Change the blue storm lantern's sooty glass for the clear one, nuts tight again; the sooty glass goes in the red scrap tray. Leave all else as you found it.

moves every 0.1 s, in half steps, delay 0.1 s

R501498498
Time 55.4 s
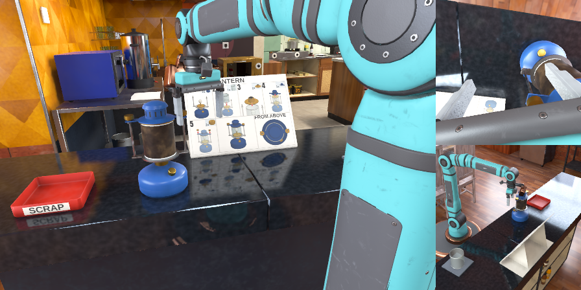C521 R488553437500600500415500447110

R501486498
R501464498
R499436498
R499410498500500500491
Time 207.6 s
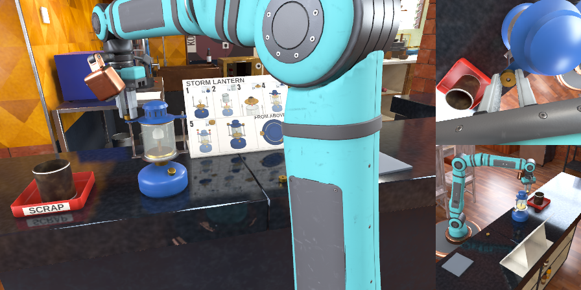C521 R440549436500600500585500447023

R502498499500634500500
R502498499500634500500
R502498499500634500500
R502498499500634500500
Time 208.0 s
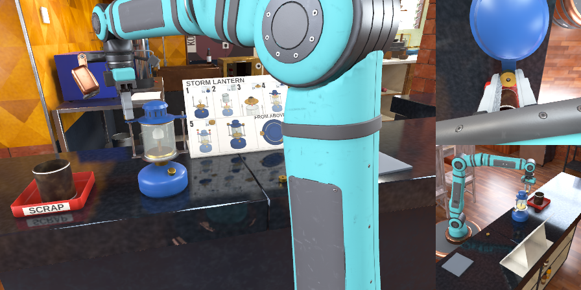C521 R440549436500600500523500403023

R500498500500634500500
R500498500500634500500
R502498499500634500500
R501498498502634499500
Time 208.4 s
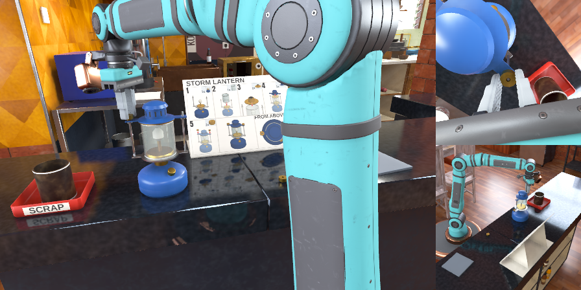C521 R440549437500600500447500415023

R501498498502634499500
R501498498502634499500
R502498499502634499500
R502498499502634499500
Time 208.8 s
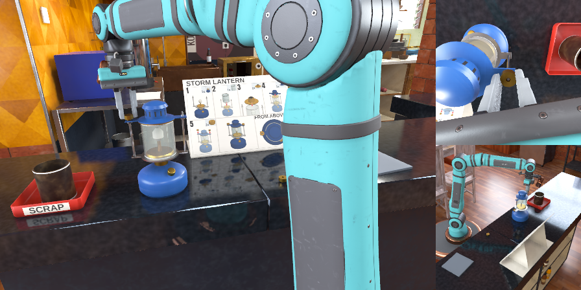C521 R440549437500600500403500477023

R502498499500634500500
R502498499500634500500
R502498499500634500500
R501498498500634500500
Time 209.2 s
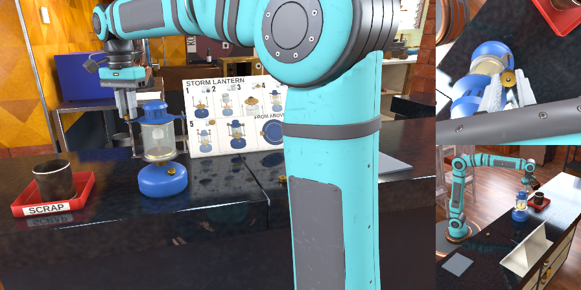C521 R440549437500600500421500561023

R501498498500634500500
R503498497499634498500
R503498497499634498500
R503498497500634500500
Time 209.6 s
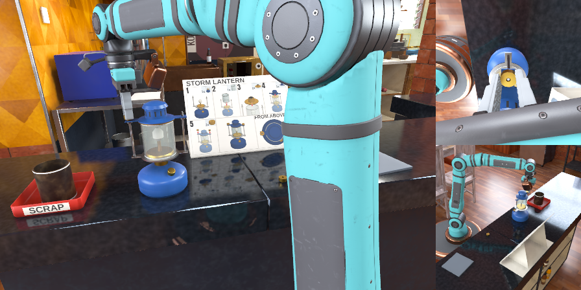C521 R440549437500600500477500597023

R503498497500634500500
R504498499500628500500
R502498499500590500500
R502498499500548500500
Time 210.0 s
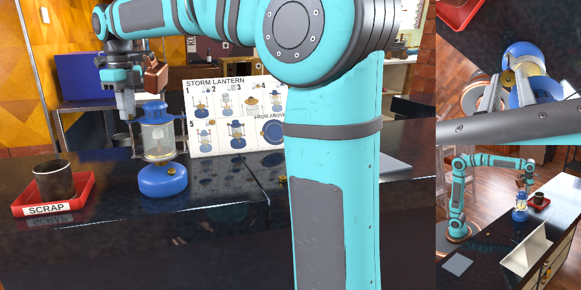C521 R440549436500600500551500586023

hold
hold
hold
R502498499500500500511
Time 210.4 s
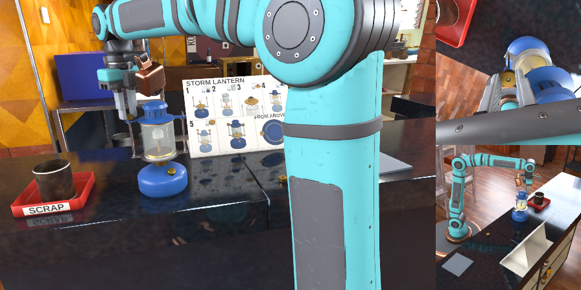C521 R440549436500600500561500579023

hold
hold
hold
R501498498500494500500
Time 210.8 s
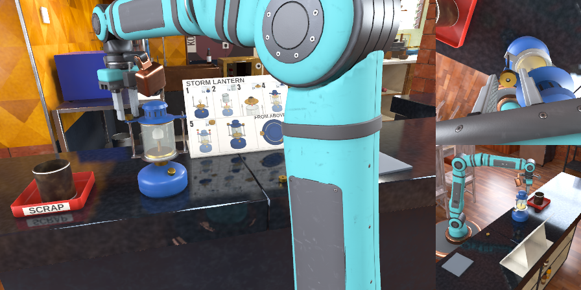C521 R440549437500600500561500579034

R502498499500456500500
R502498499500414500500
R502498499500382500500
R501496498500370500500
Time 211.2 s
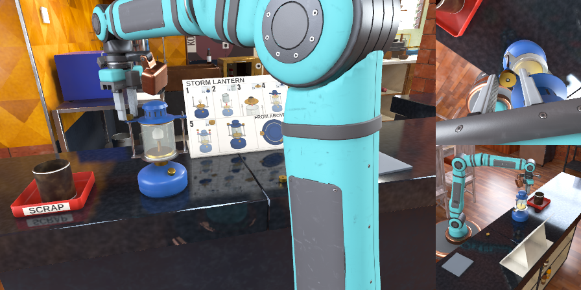C521 R440549437500600500527500596034

R501496498500366500500
R501496498500366500500
R502498499500366500500
R504498499500366500500
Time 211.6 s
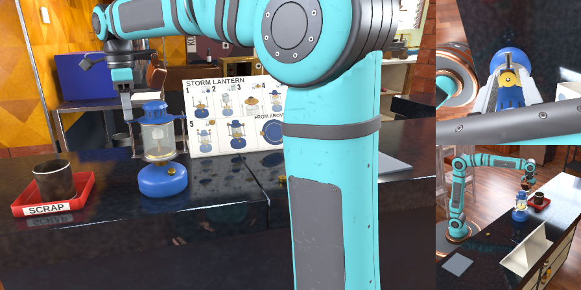C521 R440549437500600500452500587034

R504498499500366500500
R503498497501366502500
R501498498501366502500
R501498498501366502500
